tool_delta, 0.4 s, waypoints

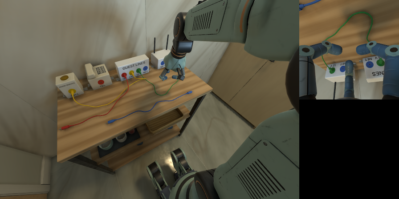R 99 360 444, -8 96 27, -93 -16 32, 31, tips 0 -23 133, 21 12 133, -20 12 133. Base. Camera 460, 0 78 63, 100 0 0

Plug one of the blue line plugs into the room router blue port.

R492428497515514545499t500500499i501500500m500500501 B500500500
